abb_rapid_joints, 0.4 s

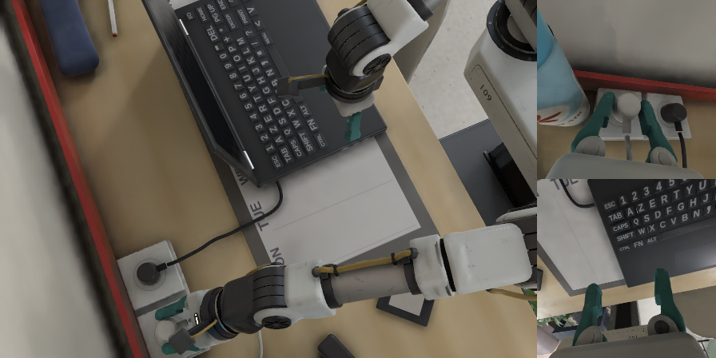R joints 1 8 5 117 -1 54 4, 418 -165 889, 0 0 -100, 0 -100 0, 72. L joints -8 68 9 46 151 -14 25, 774 30 833, 79 -13 -59, -15 -99 1, 31. Torso joints 526. Camera 658 101 1650, -12 -26 -96, -92 40 1
T_ROB_R: MoveAbsJ [1.2,8.2,4.9,116.9,-1.4,54.4,4.4], vmax, fine, tool0;
T_ROB_R: g_MoveTo 72.0;
T_ROB_L: MoveAbsJ [-8.4,68.0,8.6,45.8,150.7,-13.5,24.7], vmax, fine, tool0;
T_ROB_L: g_MoveTo 31.3;
Set_torso [525.6];

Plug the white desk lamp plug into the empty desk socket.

T_ROB_R: MoveAbsJ [1.2,8.3,4.9,116.9,-1.3,54.5,4.4], vmax, fine, tool0;
T_ROB_L: MoveAbsJ [-8.3,69.1,9.0,43.9,150.5,-14.4,24.4], vmax, fine, tool0;
T_ROB_L: g_MoveTo 22.2;
